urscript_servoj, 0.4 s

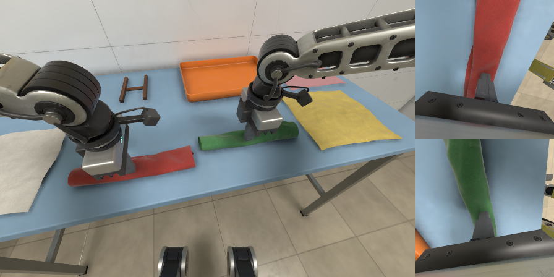R joints 111 34 -114 113 -83 70 -28, 411 -112 22, 10 2 -100, -97 -22 -10, 0. L joints 118 52 -119 139 -89 74 6, 310 180 24, 10 3 -99, -97 -22 -10, 0. Torso joints 253. Base. Head 0 49. Camera 118 0 344, 66 0 -75, 0 -100 0
servoj([1.9343, 0.5966, -1.9876, 1.9672, -1.4561, 1.2278, -0.4851]) # right
rq_move(255) # right
servoj([2.0594, 0.9044, -2.0739, 2.4189, -1.5562, 1.2935, 0.1002]) # left
rq_move(255) # left
set_torso([0.253])
set_base([0.000, 0.000, 0.0000])
set_head([0.0004, 0.8494])

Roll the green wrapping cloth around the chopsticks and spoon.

servoj([1.9272, 0.5848, -1.9851, 1.9432, -1.4542, 1.2280, -0.4962]) # right
rq_move(246) # right
servoj([2.0526, 0.9054, -2.0751, 2.3941, -1.5573, 1.2928, 0.0757]) # left
rq_move(247) # left
set_head([-0.0014, 0.8497])
